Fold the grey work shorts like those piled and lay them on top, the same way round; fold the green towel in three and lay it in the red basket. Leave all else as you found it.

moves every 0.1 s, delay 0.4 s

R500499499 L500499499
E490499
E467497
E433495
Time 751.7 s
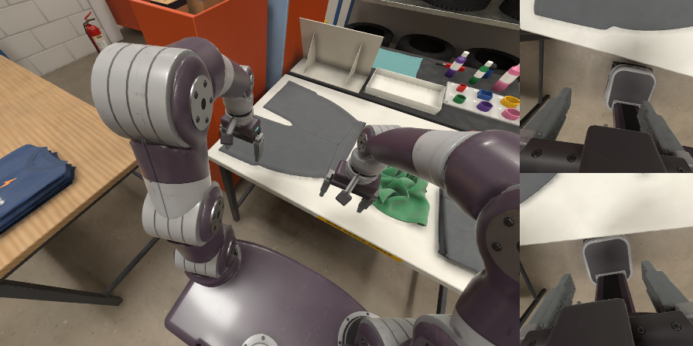C555 R557632317500600499588499453094e556536259 L489624355500600500588500453094e476533295 E528555

E401493
E379491
E372490
E381491
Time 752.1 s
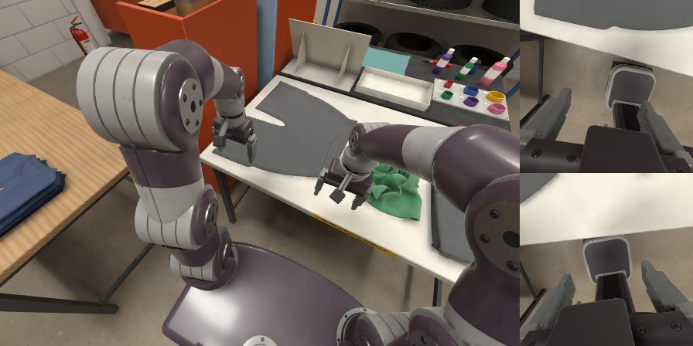C555 R547632322500600499593499463094e553536265 L475624353500600500593499463094e469533292 E521555

E407493
E442496
hold
hold
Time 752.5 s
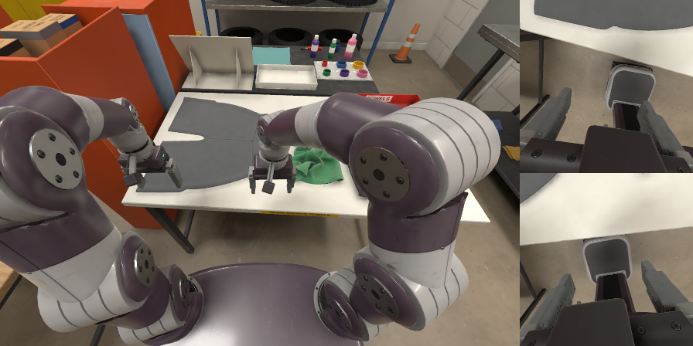C552 R496633333501600499599499514094e530537286 L418625324501600500599499514094e443534268 E491552

hold
hold
hold
hold
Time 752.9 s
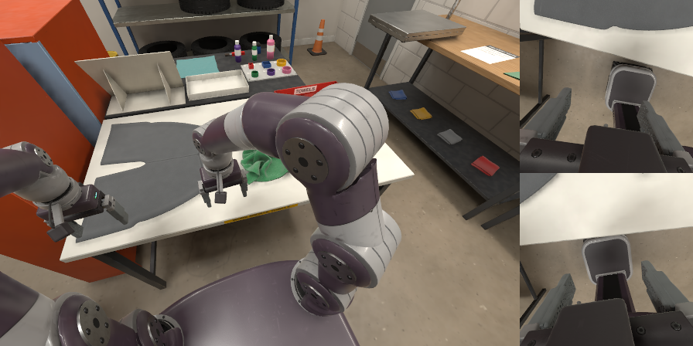C552 R476633330501600499594499533094e518537291 L402625305501600500594499534094e437534256 E480552

hold
R501496500e500496500 L501496499e500496500
R501489500e500490500 L501489499e500490500
R501482499e500483500 L501482500e500483500
R501477499e501479499 L501476500e501479499
R501474499e501478499 L501473499e501477498
R501474499e501478499 L501474499e501477499
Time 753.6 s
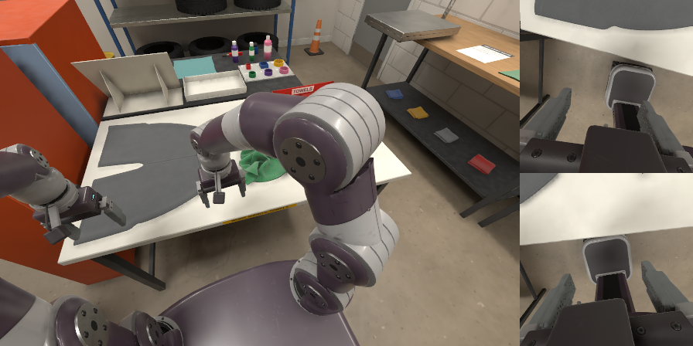C552 R476633330501600499594499534094e518537291 L402625305501600500594499534094e437534255 E480552

R501476499e500477500 L501476499e500477500
R500476499e500477500 L500476500e500477500
R500476500e500477500 L500476500e500477500
R501477500e500477500 L501477499e500477500
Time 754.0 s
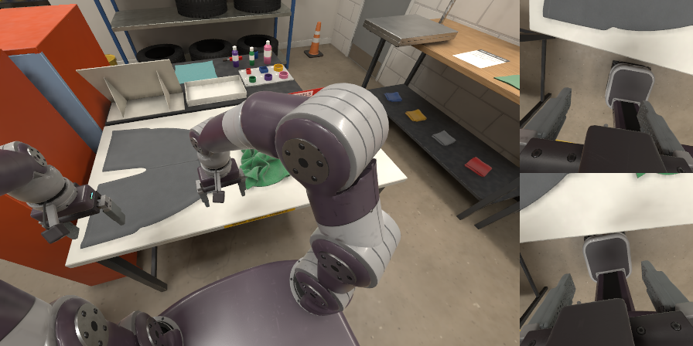C552 R476631330501600499594500534094e519537290 L402624305501600500594500534094e437534255 E480552

R501478500e500477501 L501478499e500478500
R501478499e500478500 L501477499e500479500
R501478499e500478500 L501478500e500479500
R501482499e499479501 L501482500e499480501
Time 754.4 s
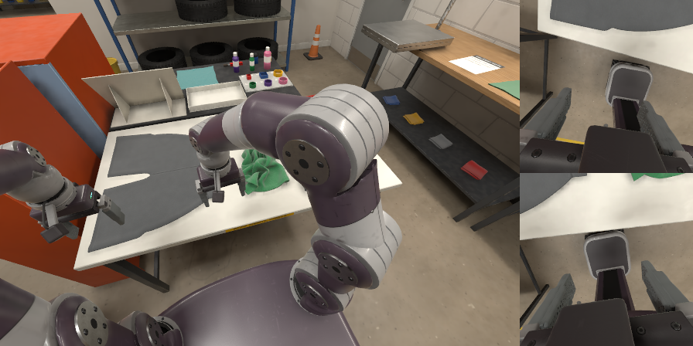C552 R476631330501600499594499534094e519537290 L401624305501600500594499534094e438534255 E480552

R501488499e498484502 L501488499e498484502
Re498492501
hold
hold
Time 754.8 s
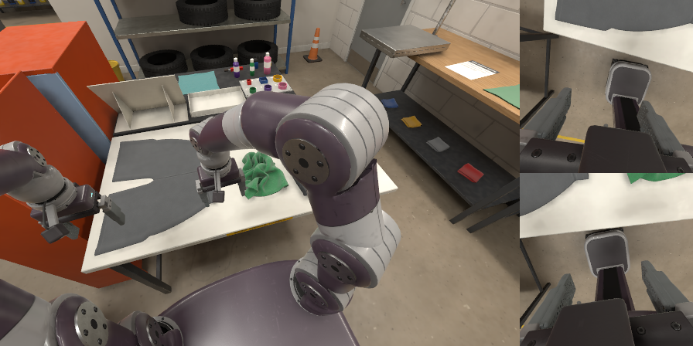C552 R476632330501600499594500534094e518537291 L401624305500600500594500534094e437534255 E480552

hold
hold
R510501505
R519503510500501500500
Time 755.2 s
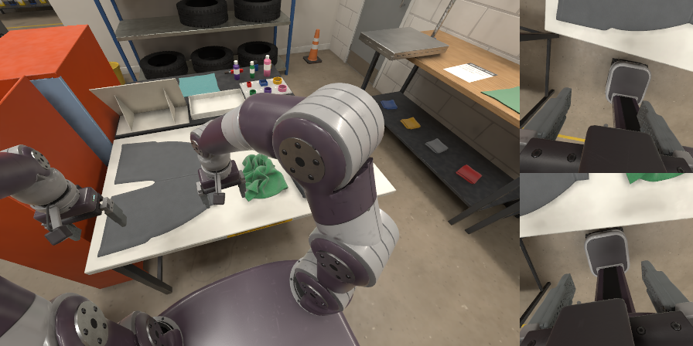C552 R476633330501600499594499534094e518538291 L402626305501600500594499534094e437534256 E480552

R525504513 L501499500
R529505515500501500500
R532505518501502500500
R534506519
R537507520
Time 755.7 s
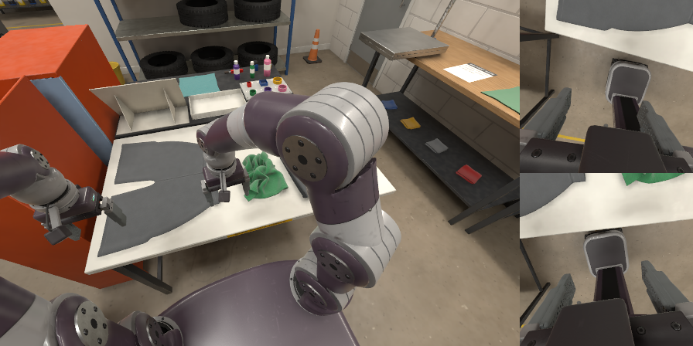C552 R481634333501600499594500533094e520537292 L402626305501600500594499534094e437534256 E480552

R539507521501502499500
R541507522
R542507523501502499500
R544508524
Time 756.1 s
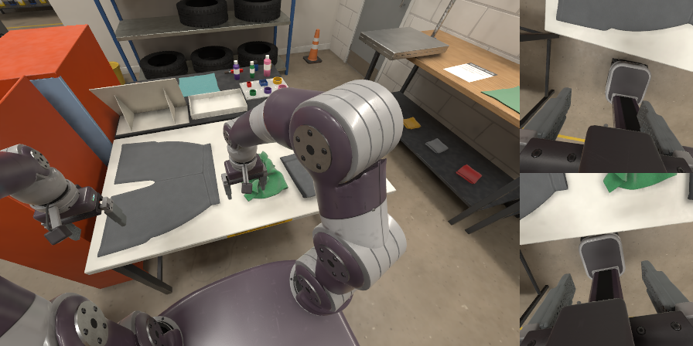C552 R494637341500600499595500531094e524538294 L402626305501600500594499534094e437534256 E480552

R544508524500502499500
R545508525501502499500
R545508525501502499500
R545508525501502499500
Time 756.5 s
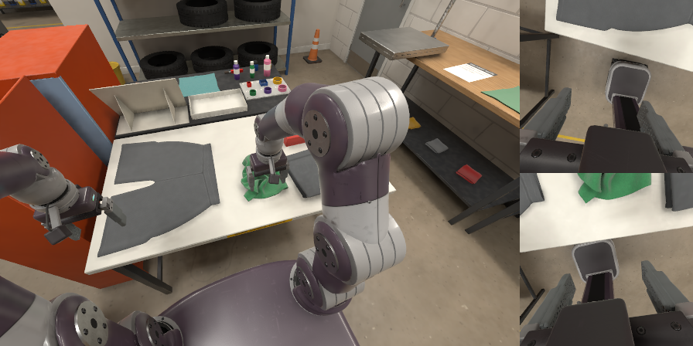C552 R512640350500600499596500529094e528539300 L401626305501600500594499534094e437534256 E480552

R545508524501502499500
R545508524501502499500
R543508523501502499500
R541507523
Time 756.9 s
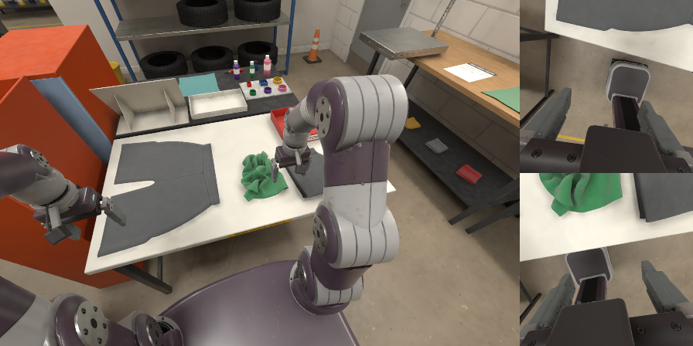C552 R530644361499600499597501526094e534543309 L401626305501600500594499534094e437534256 E480552

R540506522501502499500
R538506520
R535507519
R532506518501501499500
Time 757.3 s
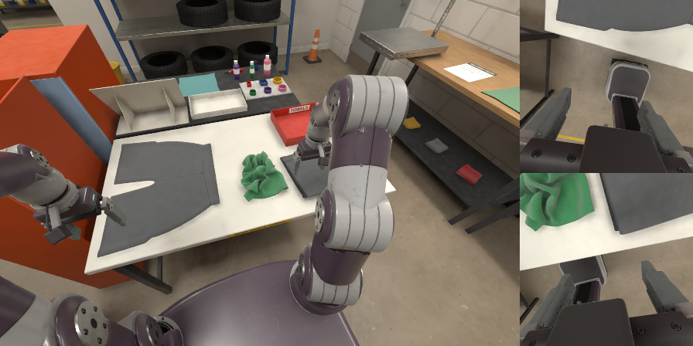C552 R548648371499600500597501523094e542548318 L401626305501600500594499534094e437534255 E480552

R529505516500502499500
R526504514
R522503511501501499500
R513501506
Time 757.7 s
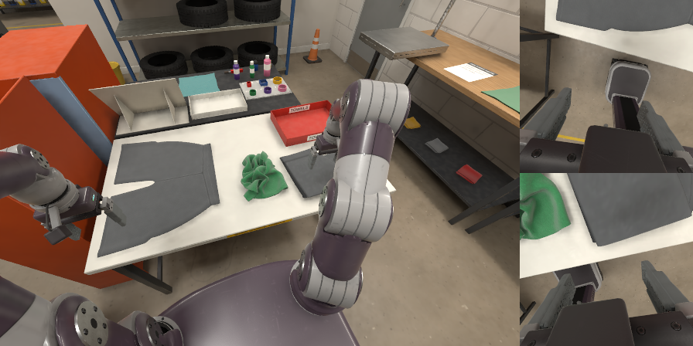C552 R564651380499600500598501522094e549555326 L401626305501600500594499534094e437534255 E480552

R504499502
hold
hold
hold
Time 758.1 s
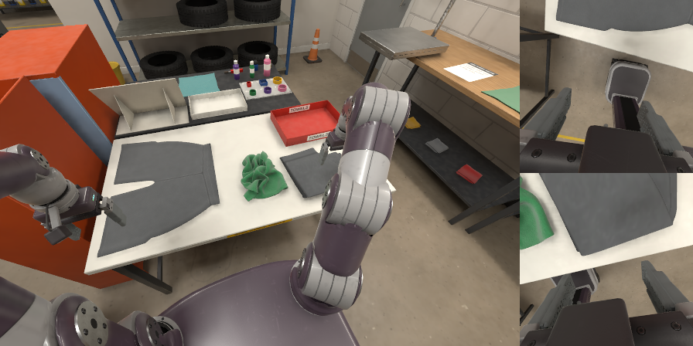C552 R574653385499600500598501520094e554559330 L401625305500600500594500534094e437534255 E480552

hold
hold
R499498498
hold
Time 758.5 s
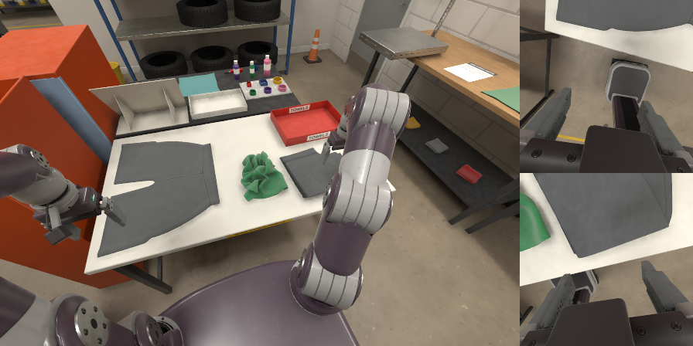C552 R575653386500600500598500520094e554560330 L401626305500600500594500534094e437534255 E480552

hold
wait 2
B505502498
B513506496
B523510493
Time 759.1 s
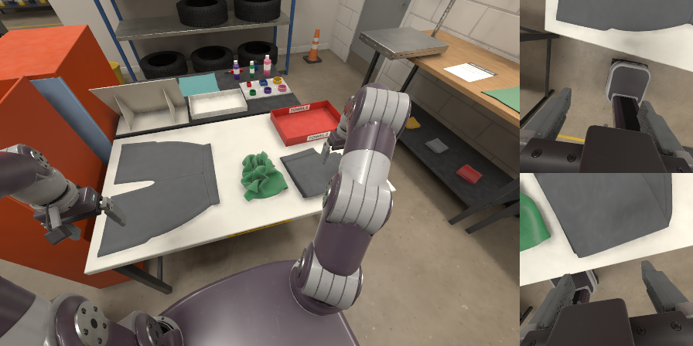C552 R575653385500600500598500520094e554559330 L401625305500600500594500534094e437534255 E480552

B532514490
B540518487
B547521484
B553523483
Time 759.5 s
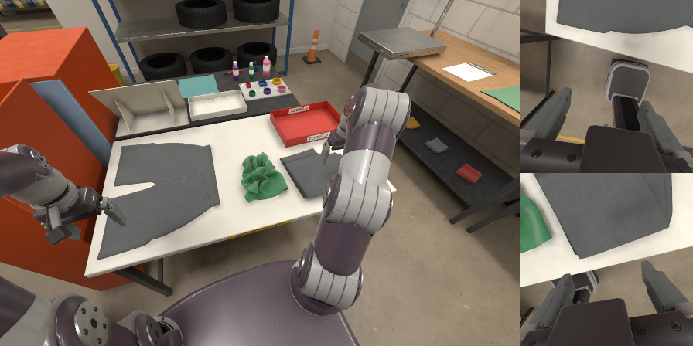C551 R574653386499600501598500520094e553559331 L401625305500600500594500534094e435534257 E480552

B558525481
B561526480
B563527479
B564527480
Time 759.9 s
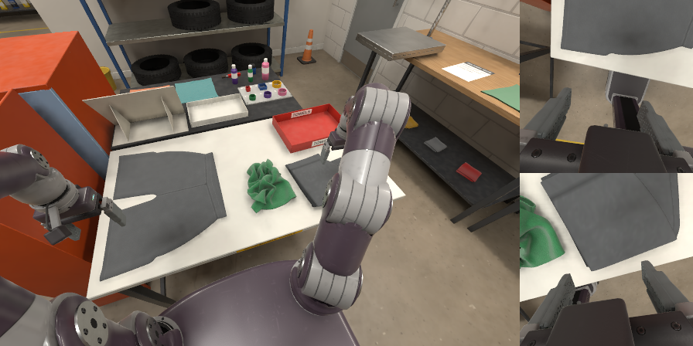C552 R574653386500600500598500520094e554559330 L401625305500600500594500534094e436534256 E480552

B562527480
B560526481
B556524482
B549521484
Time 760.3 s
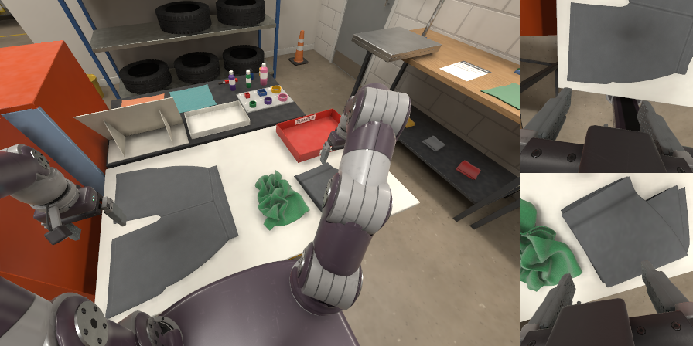C552 R575653386500600500598500520094e554559330 L401626305500600500594500534094e437534255 E480552

B543519486
B536516488
B527512491
B517507494
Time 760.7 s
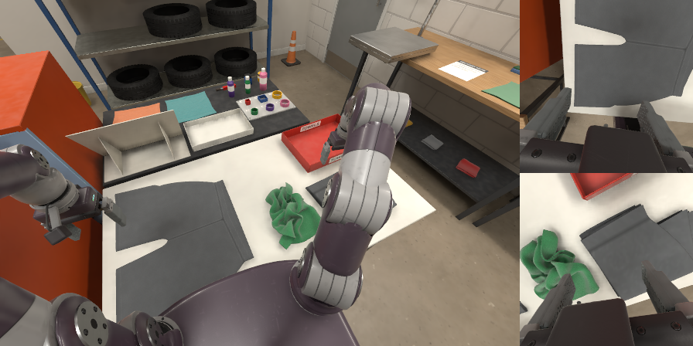C552 R575653385500600500598500520094e555559329 L402626305501600500594499534094e438534254 E480552

B508503497
hold
hold
hold
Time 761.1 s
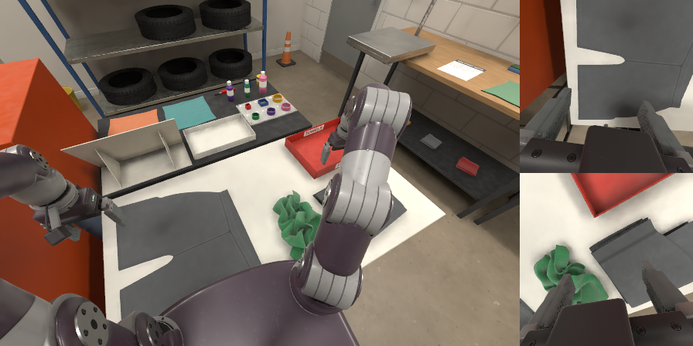C552 R575653385500600500598500520094e555559328 L402626304501600500594499534094e438534254 E480552

hold
E501500
E514504
E542511
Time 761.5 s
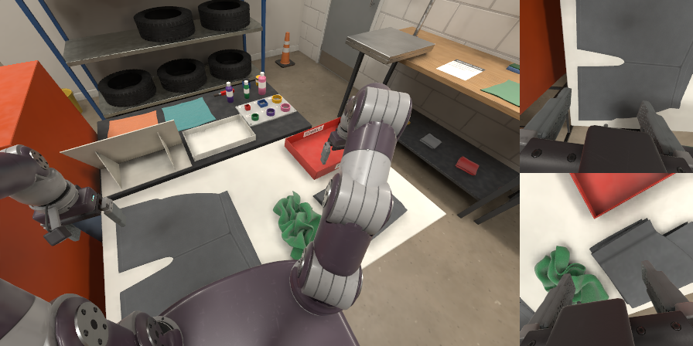C552 R574653386500600500598500520094e554559330 L401625305500600500594500534094e436534256 E480552

E574520
E598527
E602528
E586523
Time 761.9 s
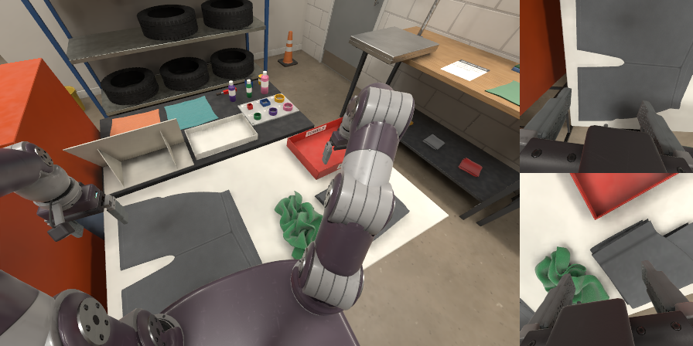C553 R583653381500600500599500514094e559559326 L406625310500600500596500529094e438533259 E483552

E554514
hold
hold
hold
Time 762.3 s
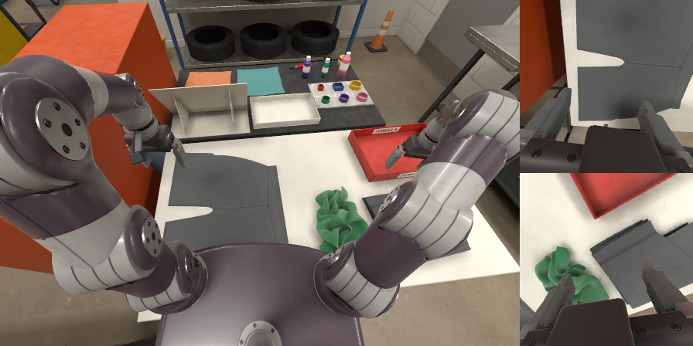C559 R635651338500600500597500474094e592557297 L444623343500600500599500489094e454532283 E506559

hold
hold
hold
R490502503 L498505504501500500500
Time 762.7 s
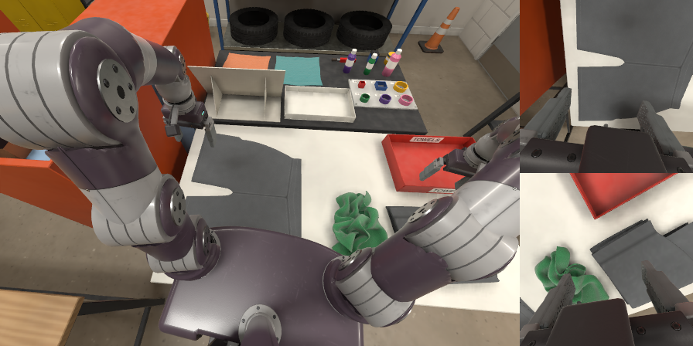C560 R644651326500600500594500465094e598557289 L455623348500600500598500479094e459531287 E512560

R481505508501499500495 L497510510502499500495
R475507512501498500500 L495514515
R472508514501498500497 L495516517502499499497
R470509515501498500500 L495518519503500499500
R468510515501498500496 L495519520503499500496
R465511516501497500500 L495520520503499500500
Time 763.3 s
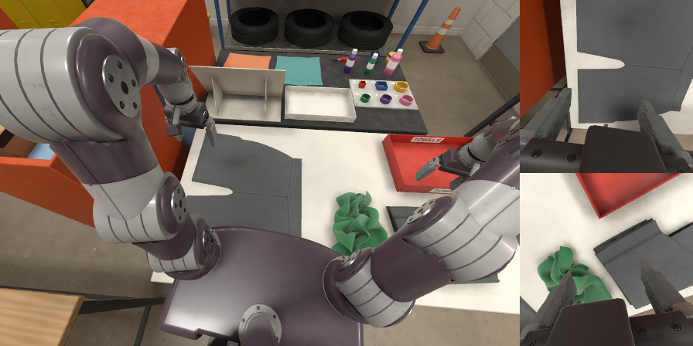C560 R639652328500600501594500466089e595556291 L454626351500600501598500480089e458532292 E512560

R463512517501497500496 L495522522504499499496
R461512519501497500500 L494523524504499499500
R459512520501497500495 L494523525504499500496
R458513520501497500500 L494525526504499500500
